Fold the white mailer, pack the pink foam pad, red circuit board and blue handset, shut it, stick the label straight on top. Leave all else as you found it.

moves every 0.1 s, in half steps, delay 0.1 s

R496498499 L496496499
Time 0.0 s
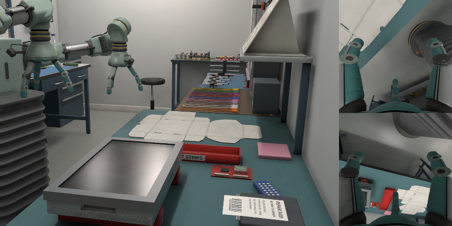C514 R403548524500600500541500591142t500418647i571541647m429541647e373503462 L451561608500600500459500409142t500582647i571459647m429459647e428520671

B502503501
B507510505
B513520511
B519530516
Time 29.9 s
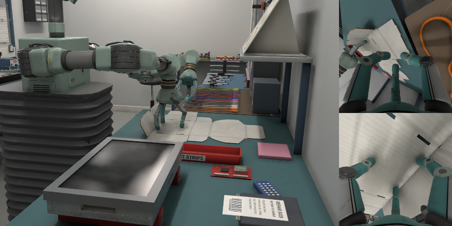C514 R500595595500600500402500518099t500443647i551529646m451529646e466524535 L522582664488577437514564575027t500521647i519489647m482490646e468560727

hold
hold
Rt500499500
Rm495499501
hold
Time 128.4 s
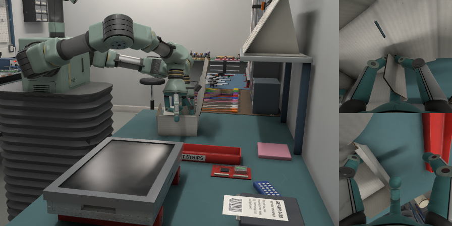C514 R507581562497595469413482454096t500424645i565533646m518490595e461503533 L519595619507599488497512599001t500505645i503491645m493492646e489549690

R492500521513546504500
R490502520512546503500
R491504518512544501500
R492504512508532502500
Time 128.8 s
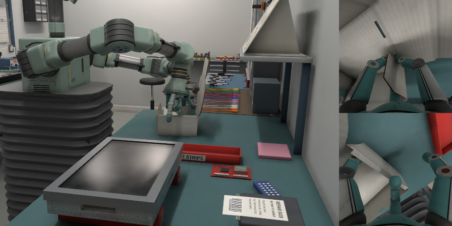C514 R505581566486597481404482478097t500424645i565533646m518490595e462506533 L519595619507599488497512599001t500505645i503491645m493492646e489549690

R497502503
hold
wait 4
R499508498
R498516499
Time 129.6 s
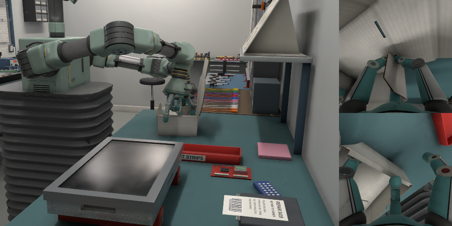C514 R505582568485598485402482486097t500423645i565533646m518490595e462508532 L519595619507599488497512599001t500505645i503491645m493492646e489549690

R496520499
R499520498
R499518498
R501516498
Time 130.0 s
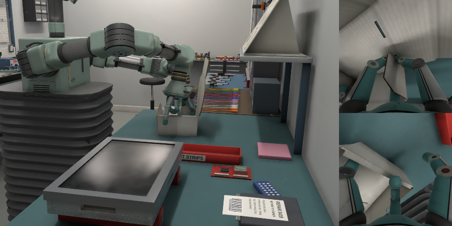C514 R504584568484598485402482487095t500426645i565533646m518490595e462509532 L519595619507599488497512599001t500505645i503491645m493492646e489549689

R501512496 L493540509
hold
Rm500500505
Rm499500507
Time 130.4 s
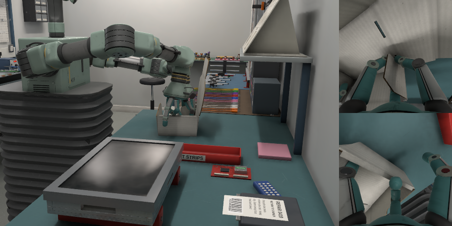C514 R504585568485598485402483487095t500427645i565533646m518490593e462510532 L519595619507599488497512599001t500505645i503491645m493492646e489549689

Rm498500508
Rm497500509
hold
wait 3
R501512498498508499500
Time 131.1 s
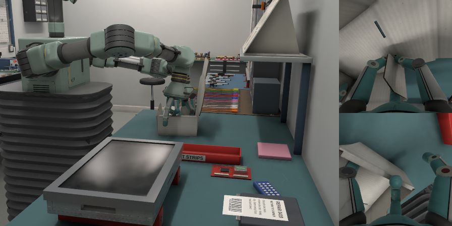C514 R504585568484598485402482487096t500427646i565533646m519489595e462510532 L519595619507599488497512599001t500505645i503491645m493492646e489549689

R500512500498512499500
R500514500
R499516498m497500501
R499520496m495500502
